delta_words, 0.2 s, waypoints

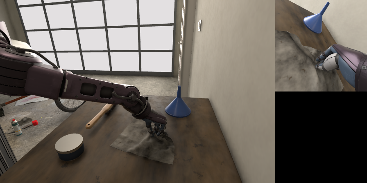R 48 367 463, 1 100 0, 94 -1 33, 6, tips 12 28 106, 21 47 107, 6 47 106, -8 35 48, -18 34 44. Camera 381, -2 40 92, 100 4 0

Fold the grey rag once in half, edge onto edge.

R right 9 down 4 away 3 open 74t501458496i500541498m500542500r500500506l501498505
